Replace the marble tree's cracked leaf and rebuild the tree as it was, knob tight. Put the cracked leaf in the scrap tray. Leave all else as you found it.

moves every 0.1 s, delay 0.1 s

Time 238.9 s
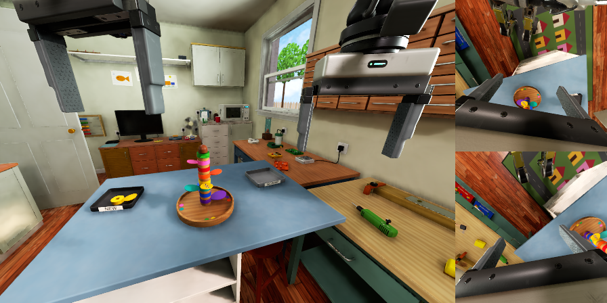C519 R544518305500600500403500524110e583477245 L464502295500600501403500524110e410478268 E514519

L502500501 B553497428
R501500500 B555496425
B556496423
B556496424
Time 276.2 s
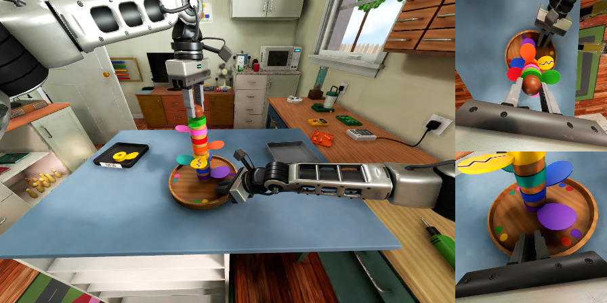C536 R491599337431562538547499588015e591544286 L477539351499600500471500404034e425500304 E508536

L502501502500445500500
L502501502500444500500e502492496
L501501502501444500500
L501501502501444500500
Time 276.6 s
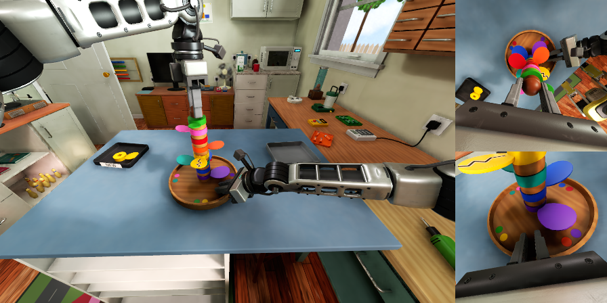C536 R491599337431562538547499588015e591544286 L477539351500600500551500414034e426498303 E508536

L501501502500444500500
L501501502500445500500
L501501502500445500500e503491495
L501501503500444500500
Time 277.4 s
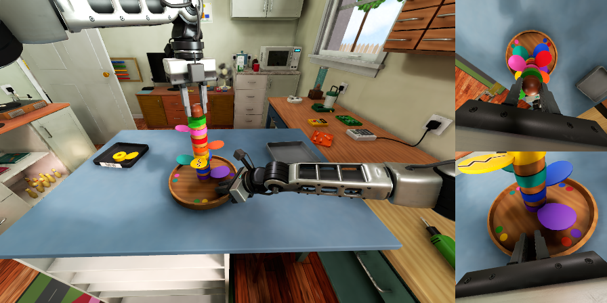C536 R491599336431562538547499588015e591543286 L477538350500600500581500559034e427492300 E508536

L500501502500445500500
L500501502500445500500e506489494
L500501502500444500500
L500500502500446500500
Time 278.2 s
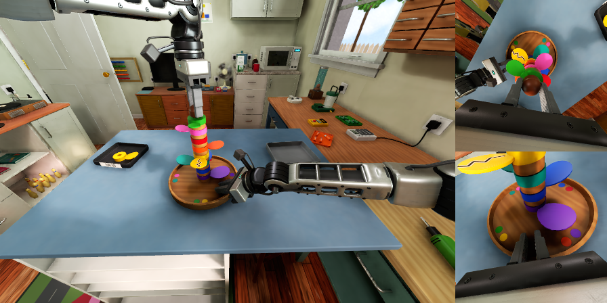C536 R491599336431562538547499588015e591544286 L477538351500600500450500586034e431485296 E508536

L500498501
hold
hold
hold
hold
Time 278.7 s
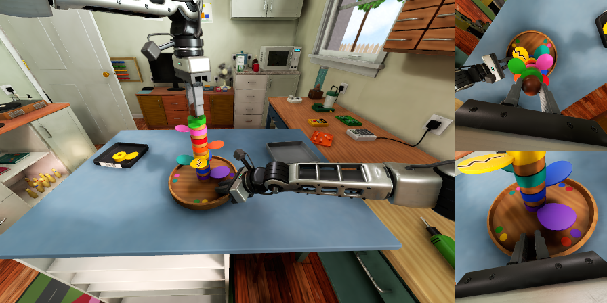C536 R491599336431562538547499588015e591544286 L477537351500600500446500584034e431485295 E508536

R502508498 L499498501500502500500
R503501498 L499494501500505500500
R507491496 L500489501500509500500
R512480494499501499503 L501485500500512500500
R515472493499501499500 L500483500500513500500
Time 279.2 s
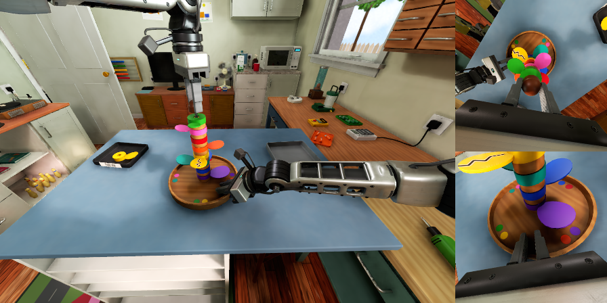C536 R492598335432564537547500588015e592542285 L477534351501600500452500588034e431484295 E508536

R514470493499502498505e513478493 L498485499500514501500
R508468496498505496500e506474498 L494492496500515501500
R502467499496507494506 L489500492500516500500
R496466501495508493500 L482509488500518500500
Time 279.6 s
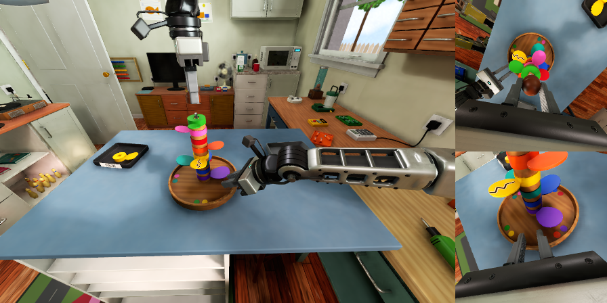C536 R498585333436566539551500586023e597533283 L476529350500600500472500596034e431484294 E508536

R493465503495509493507 L477516485500519500500
R492466504496510493500 L476519484499518500500
R491465504496510494507 L476520484499518500500
R491465504496510496500 L477520484500519500500
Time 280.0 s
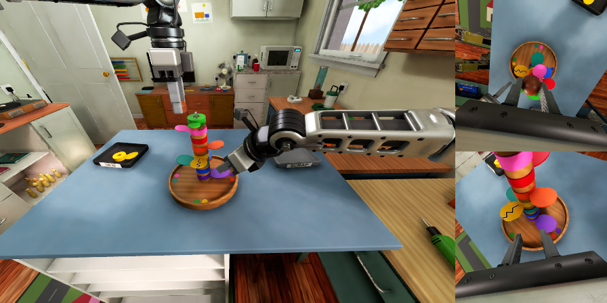C536 R495568334450576542564500577043e589518286 L466535343500600500502500600034e415486290 E508536

R491465505497510497507e479472503 L477521485500519500500
R490465505498510498500 L479523486500518500500
R489465505498510498506 L480524487499518500500
R489465505499510499500 L482525487499519500500
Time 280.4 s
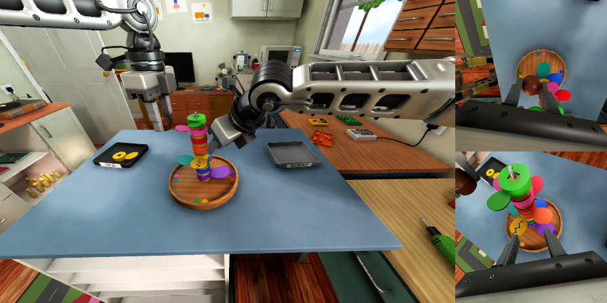C536 R491552336460580545575500566056e580507287 L456545337500600500530500595034e403492287 E508536

R489464505501510500507 L483527488500519500500e476522495
R488464506502510501500 L484528489500518500500
R487466507502510502507 L484529490500518500500
R486471511503510502500 L486530491500518500500
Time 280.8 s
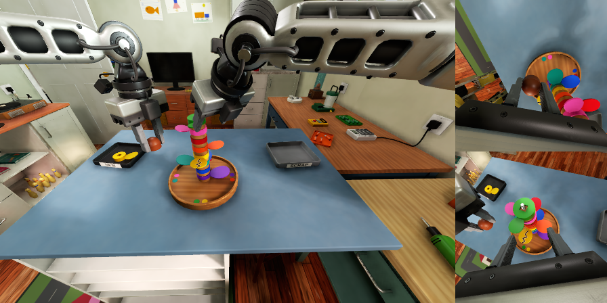C536 R486539338467580550583500556063e573500287 L450555332500600500553500585034e395499285 E508536

R485479513504509502500 L487530491500519500500
R488493512503506501500 L486531491500519500500e484523494
R494504510 L486531491500518500500e484524493
R498506506 L487531491500518500500
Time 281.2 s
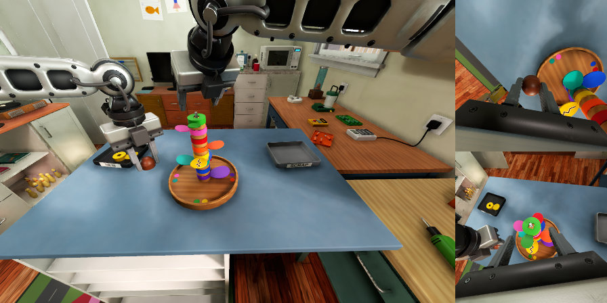C536 R481530343472577558589500545070e564495287 L443568328500600500575500566034e388507282 E508536

L487530491500519500500
L487530491500518500500
L488530492500517500500e489521492
L491529494500516500500
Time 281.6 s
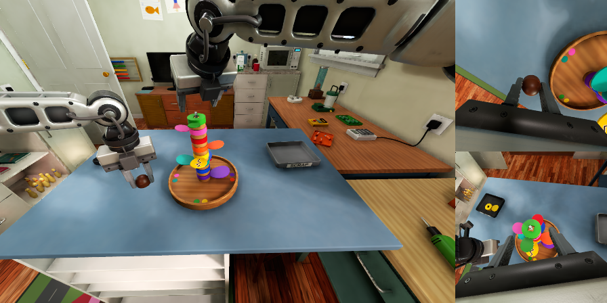C536 R480531344472577558590499544070e563496287 L438582324500600500590500543034e383515279 E508536

L495526496500514500500
R500500500 L498519498500510500500
L499513499500507500500
L500506500
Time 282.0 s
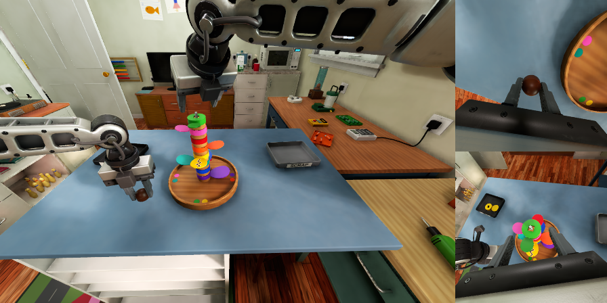C536 R480531344472577558590499544070e563496287 L435593323500600500597500524034e381521278 E508536

hold
hold
hold
L500500500
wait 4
L500499499
hold
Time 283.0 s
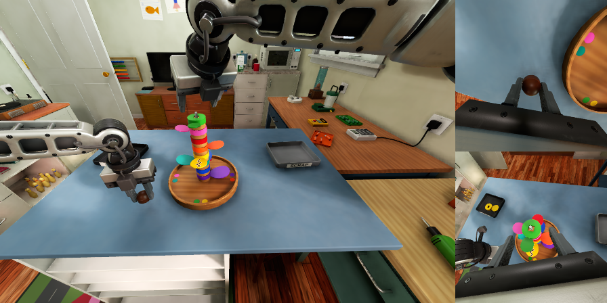C536 R480531344472577558590499544070e563496287 L435594323500600500598500521034e381522278 E508536

hold
hold
R499504503500500500497 L500505500
R497508506500500500493 L500511500
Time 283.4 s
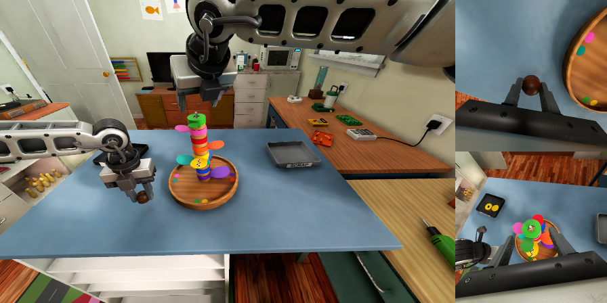C536 R480531344472576558590499544069e563496287 L435594322500600500598500521034e381522278 E508536

R495514510500501500500 L499517500
R493519513 L499520500e502510504
R494519512 L500517500
R495515511 L500512500
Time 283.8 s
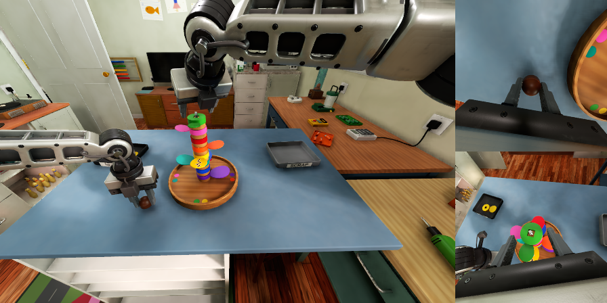C536 R478538349472577558590499544063e560499289 L435602322500600500598501521034e381524279 E508536

R496511508 L500506500
R497509505 L500503500500500500517
R499505503
L500500500
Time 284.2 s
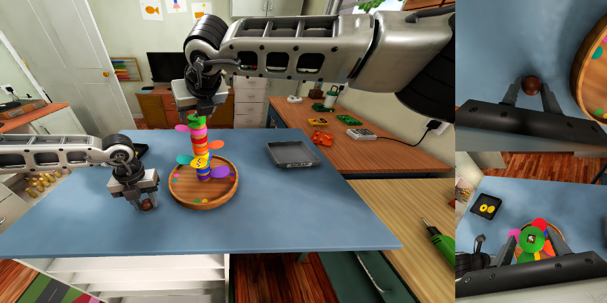C536 R476542352472577558590499544063e557502291 L435604322500600500598500521051e382525280 E508536

hold
R500499500500500500480
hold
L500498500
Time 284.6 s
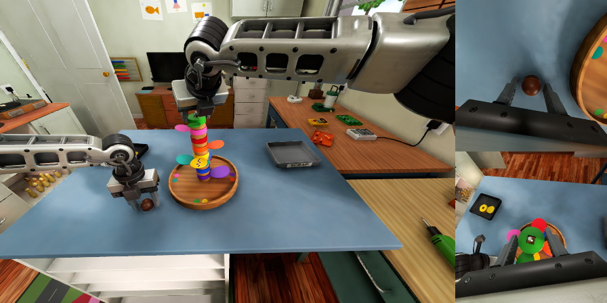C536 R476542352472577558590500544049e557503291 L435604322500600500598500521051e382525280 E508536

R500500500 L500493500
R500499500 L500486500
R500493500500500500492 L501476501501502500500
R500485500 L503468503502504500500
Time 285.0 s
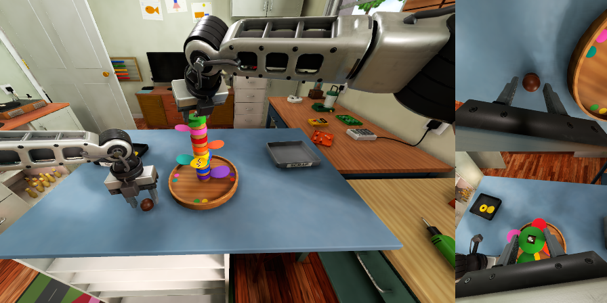C536 R476542352472577558590500544049e557503291 L435599322500600500598500521051e381524279 E508536

R500474500 L507467506504508501500
R502468498 L510470509506513501504
R514481491500496500500 L511473511508516501500
R527502484500492500500e540499495 L512475511509516500500
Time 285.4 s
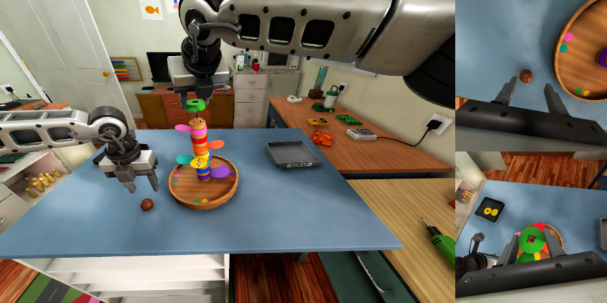C536 R479531350471577558589499546049e559498289 L439584326500600510600500503055e382520278 E508536

R534521480500489501500e551508495 L513476511508516499500
R535532478500488500500 L513475511508516499503
R533539479499489500500 L512476511508515499500
R532541480499489500500 L513476511508515498500
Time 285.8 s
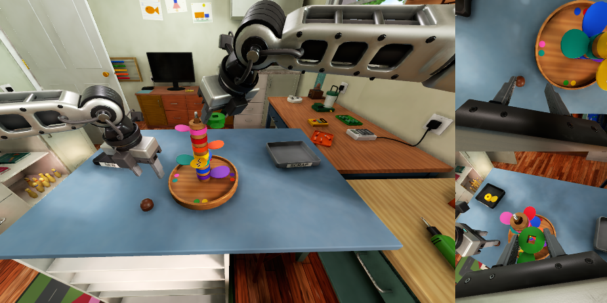C536 R491541343463576553581499558049e576502287 L443575330504598520598500482058e382518278 E508536

R531542480499489500500 L514476511508516497500
R530543481500489500500 L514475511508516497504e500492498
R527546483500488500500 L513475511508516497500
R525547484500488500500 L513475510508516496500
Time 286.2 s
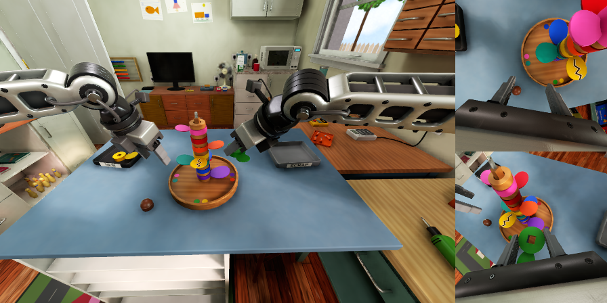C536 R505560334454576546571500571049e594514282 L449564335513595530591500459062e382516278 E508536

R524549486499489499500e526526484 L514476510507516495500
R522549487500490499500e519523486 L514475510507515495503
R517547489500491500500 L515475510507515495500
R512542492500493500500 L515475509507516495500
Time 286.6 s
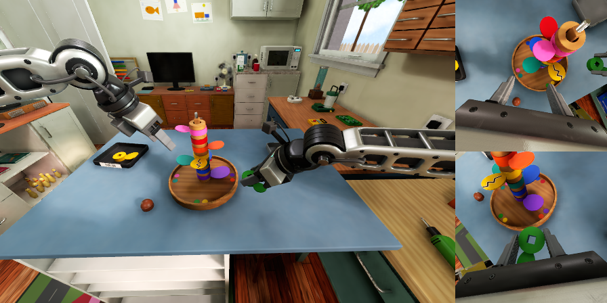C536 R514581328448577538558500581049e605526275 L455554339528590535579500439065e382515278 E508536

R507531496 L514475509506516494500
R503520499 L514475509506516493503
R501509500 L514475508505516493500
R500503500 L515476508505515493500
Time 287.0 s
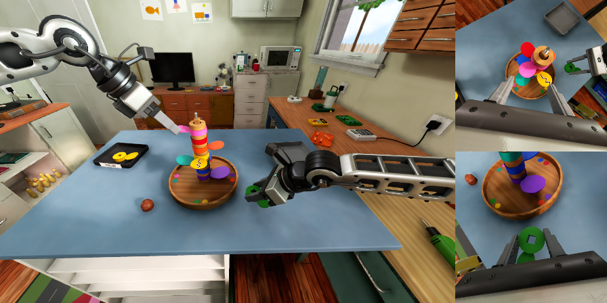C536 R517593326446577535554500584049e608533273 L462543343544583534562500421068e383514279 E508536

L517484509504514494500
L519493510503512495500
L516502508502507497500
L510507505501503498503
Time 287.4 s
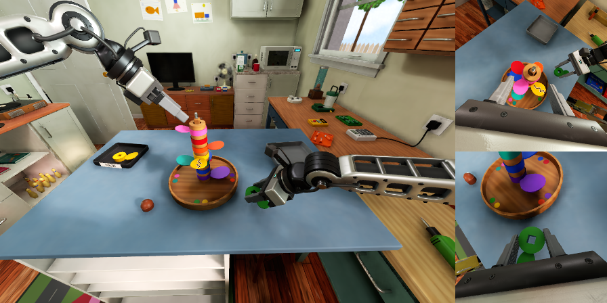C536 R517593326446577535554500584049e608534273 L470537347557577528545500411068e387514284 E508536

L504506502
hold
hold
L500500500
hold
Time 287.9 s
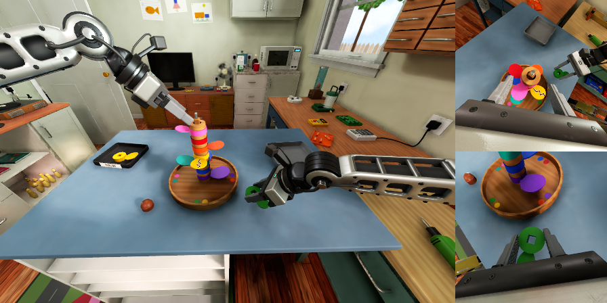C536 R517593326446577535554500584049e608534273 L471539347558576528544500410071e388515285 E508536

hold
R500505500 L502503501500500500497
R500511500 L505508503500500500492
R500518500500501500500 L509514505
R500521500 L512518507e507499507
R500517500500501500500e499507501 L513518506
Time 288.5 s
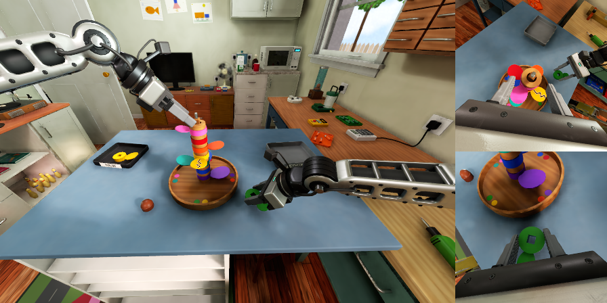C536 R517598326446577536555500584049e607536273 L473542349558577528544500410063e389515286 E508536

R500511500e498502502 L511515505
R500506500e499501501 L508512504
R500503500500500500516 L505509503
hold
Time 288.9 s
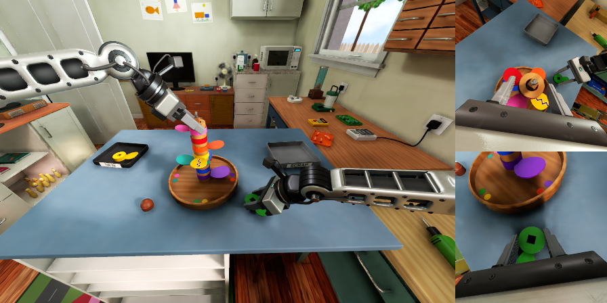C536 R517603326447577536556500583049e607538274 L478549351558577528544500410063e391515289 E508536

R500500500
R500499500 L500500500
L500500500500500500480
hold
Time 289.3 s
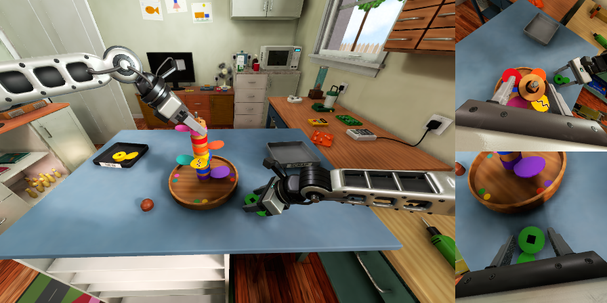C536 R517603326447577536556500583065e607538274 L479550351558576528544500410063e392515290 E508536

R501498500
R503494498
R507488496 L500499500
R511480493 L500494500500500500492
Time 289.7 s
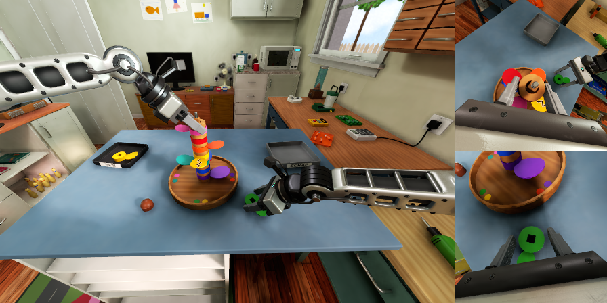C536 R518601326447577536556500583065e608537272 L479550351558576528544500410049e392515290 E508536

R512474491500501500500 L500486500
R505470494500502500500 L500474500
R496469500500504500500 L500464500
R486470505500506500500e491485510 L499460501
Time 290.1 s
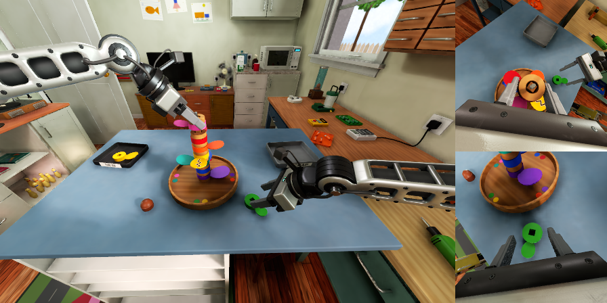C536 R521589323447576538558499582065e611531269 L479541351558576528544500410049e393512290 E508536

R480472508500506500503e485484516 L496464501500499500500
R478474510499506500500 L481484503500495501500
R478474510500507500500 L467507505500491500500
R478474510500507500500 L458526506500489500500
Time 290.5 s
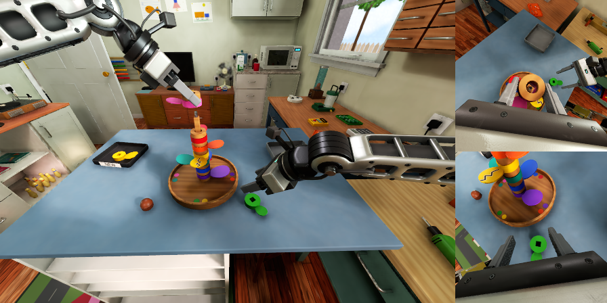C536 R514578326451577541564500577068e606526274 L475530352556577530547500412049e393509289 E508536

R478473510500507500500 L458534506500488500500e476516478
R479473510500507500500 L460538506500488500500
R479474509500506500500 L462540506500489500500
R479475510500506500500 L464543505500489500500
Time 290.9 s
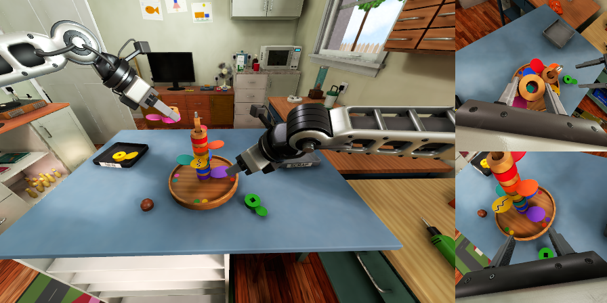C536 R505567330455577546572500569068e597520281 L457543355551577540561500421049e383516280 E508536

R479474510500507500500 L466543505500488500500
R478473509500507500500 L468545505500488500500
R478474509501506500503 L470546505500489500500
R479474510501506500500e474481506 L472548505500489501500
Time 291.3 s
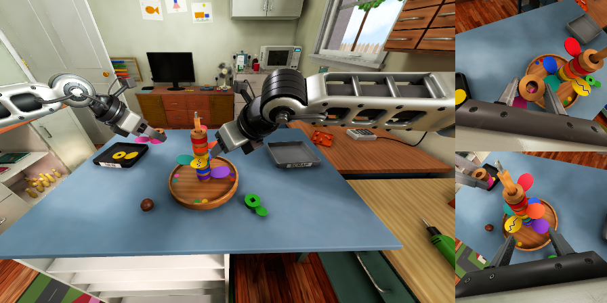C536 R495556335460577550578500562068e586513286 L442562357543576548574500433049e377524272 E508536

R479475510500507500500 L475548504500489501500
R477480513500507500500 L481545503500491500500
R477488515500505500500 L486541502500494500500
R483499514500503500500 L492531502500496500500
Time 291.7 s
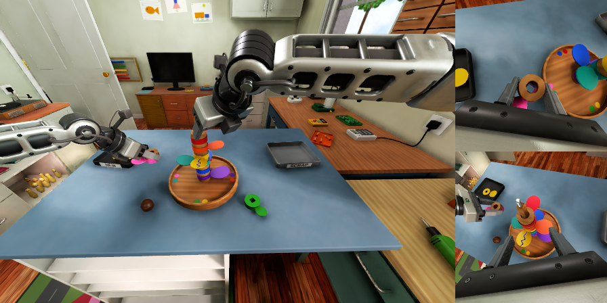C536 R486546339466577554584500554071e574506289 L432583359535577554583500445049e375529269 E508536

R491506510 L498519501
R497506506 L500508500
L500502500
hold
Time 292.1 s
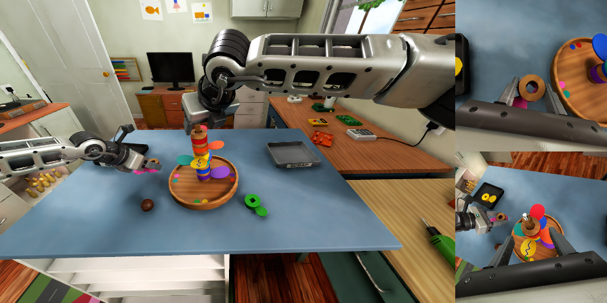C536 R481547344467577555586500552071e567507291 L430593359534577555585500448049e376531270 E508536

hold
hold
R499503502500501500497 L500505500
R497508505500501500492 L500511500
R494515509e497504501 L500518500e502499505
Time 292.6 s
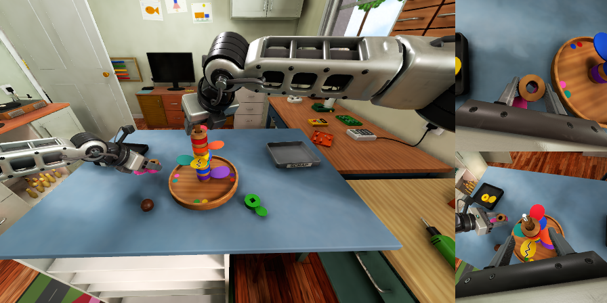C536 R480547345468577555586500551063e567507291 L430594359534577555585500448049e376531270 E508536

R492519512e492510504 L500520500
R492518512 L500516500
R494515510 L500512499
R495511508 L500506500
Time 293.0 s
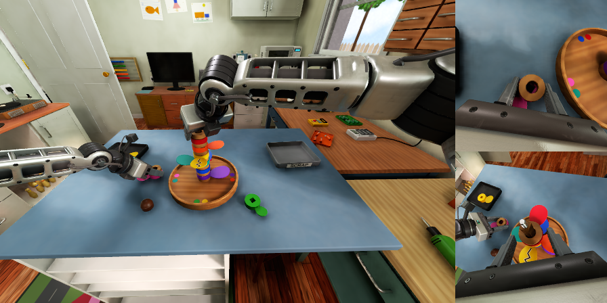C536 R477555349468577555586500551063e563511293 L430602359534577555585500448049e377532272 E508536

R497508506 L500502500500501500516
R498504503
R499502500 L500501500500500500500
hold
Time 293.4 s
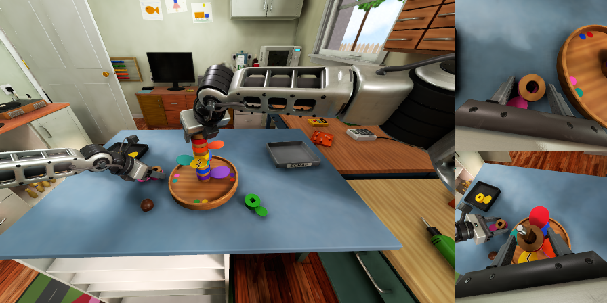C536 R476558351468577555586500551063e561513294 L430603359534577554585500447065e377532273 E508536

R500500500500500500480
L500499500
R500500500 L500497500
L498493497
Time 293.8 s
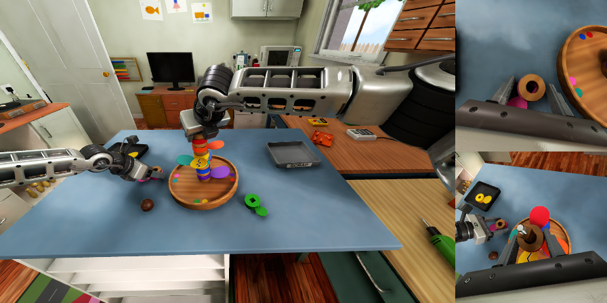C536 R476558352468577555586500551049e561513294 L430603359534577554585500447065e377532273 E508536

R500499500 L496489493
R500494500500500500493 L493482488
R500486500 L493475484500501500500
R500474500500500500504 L500471485500503500500
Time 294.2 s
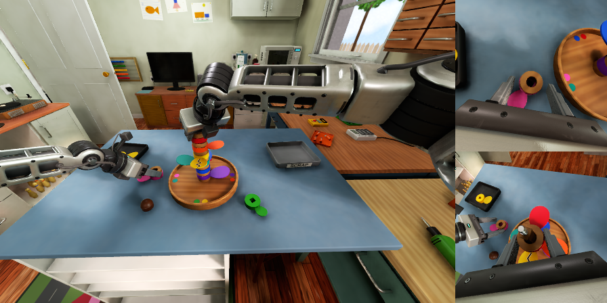C536 R476556351468577555586500551049e561513294 L428596355534577555585500447065e375532268 E508536

R500464500 L509470488500505500500
R500460500 L517472492500506500500
R501460500 L522474494500507500503
R502460501 L525475496499508500500
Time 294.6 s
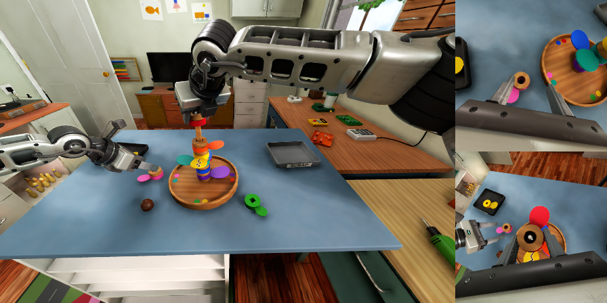C536 R476541351468577555586500551049e560507292 L432584351538576552581500441065e373531262 E508536

R507464502501499501500 L526474496500509500500
R522485506501498501500 L525474496500509500500
R537510510500497500500 L525474496500508500500
R542527512499496500500 L526475496500508500500
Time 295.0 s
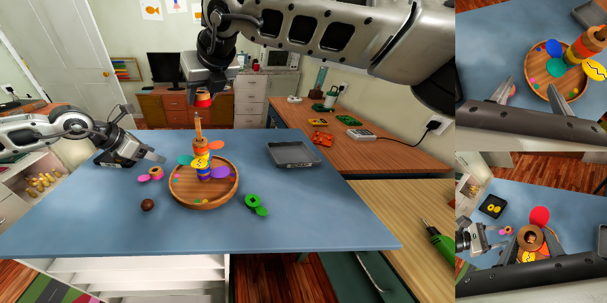C536 R485532354466576555585500553049e566504290 L445571349545577546572500430068e375528267 E508536

R540534511500496500500 L525475496500508500500e507488513
R538538509500496500500 L524475496500508500500
R536541509500496500500 L524474496500508500503
R533543509500496500500 L525475496500508500500
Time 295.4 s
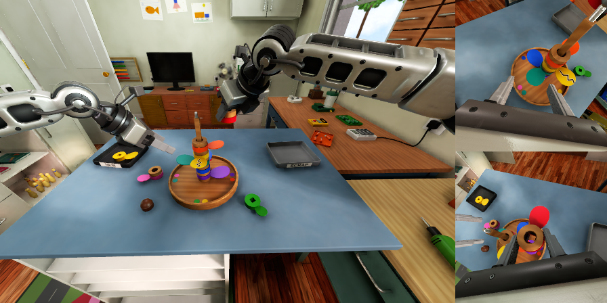C536 R500545358463576553582500558049e579512290 L454561347549577541564500423068e377524271 E508536

R530545508500496500500e523522494 L525476496500508499500
R528546507500496500500e521524493 L527481498500508499500
R526547506500496500500e517526494 L528489501500507500500
R525549506500496500500 L523499503500504500500
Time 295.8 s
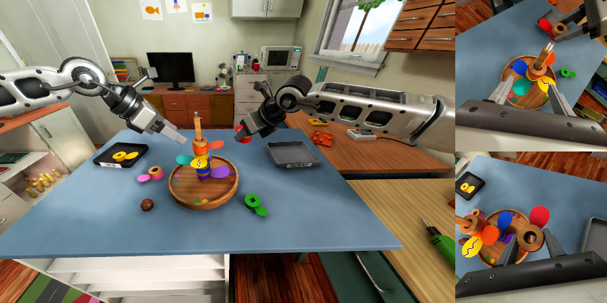C536 R513565361459576550578500563049e589523287 L465552346554576535554500416071e381519278 E508536

R523548506500497500500 L513506504500502500500
R518545505500497500500 L505506502
R513541504
R507531502500499499500
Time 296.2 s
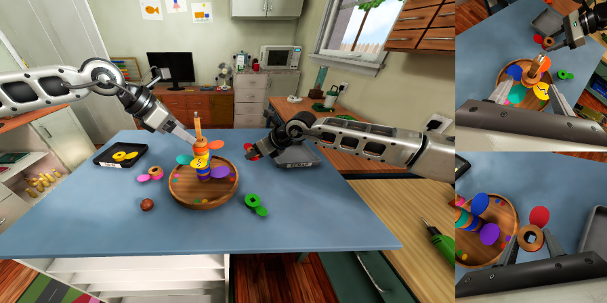C536 R522585363457576548575500567049e594535284 L471553347555577533552500414071e385518283 E508536

R503519500 L500500500
R500508500
R500502500
hold
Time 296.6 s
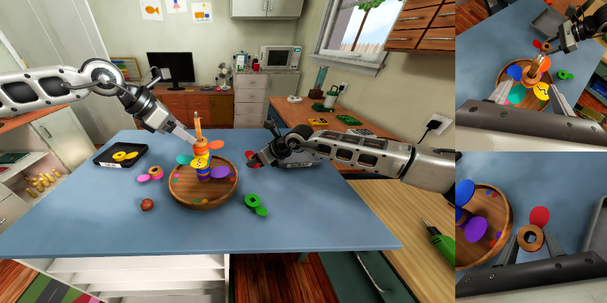C536 R523593363457577548574500567049e594539284 L471553347555577533552500414071e385518283 E508536

hold
hold
R500505500 L502503502500500500497
R500511500 L505508503500500500493
R500518500 L509514506
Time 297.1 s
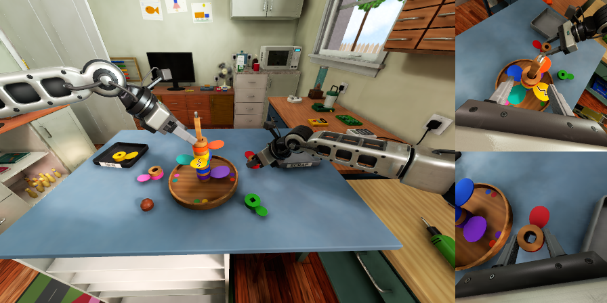C536 R523594363457577548574500567049e594540284 L471554347555577533552500414064e385518283 E508536

R500521500 L512519508
R500517500 L512518508
R500512500 L510515506
R500506500 L507511504
